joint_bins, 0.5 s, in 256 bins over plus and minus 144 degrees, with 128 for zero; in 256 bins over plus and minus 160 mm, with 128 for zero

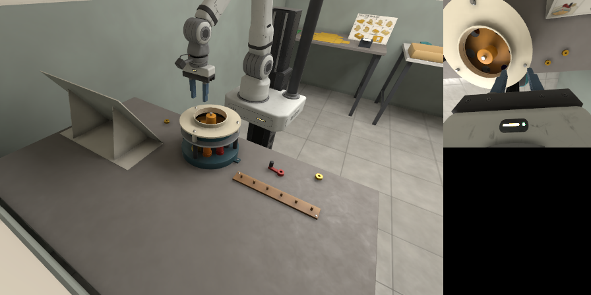R joints 7 4 128 0 48 -13, 422 -47 208, -1 0 -100, 10 -99 0, 43. Torso joints 485. Base. Camera 993 458 578, -64 -44 -63, -59 80 5

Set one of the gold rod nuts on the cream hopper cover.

143 131 131 128 122 98 99 128 128 128 128
